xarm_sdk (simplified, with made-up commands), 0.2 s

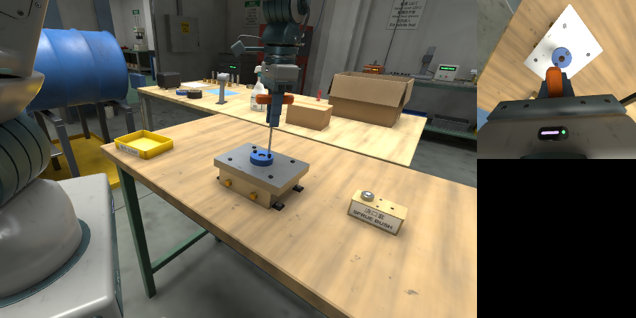R 531 60 185, -1 -1 -100, 33 94 -1, 17. Base. Camera 215 -352 342, 43 78 -46, 88 -47 4
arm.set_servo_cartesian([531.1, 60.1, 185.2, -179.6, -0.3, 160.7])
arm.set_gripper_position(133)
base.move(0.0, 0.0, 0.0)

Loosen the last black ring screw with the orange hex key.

arm.set_servo_cartesian([529.8, 63.7, 186.9, -179.6, 0.2, 130.3])
arm.set_gripper_position(0)
base.move(-0.3, 0.0, 0.0)
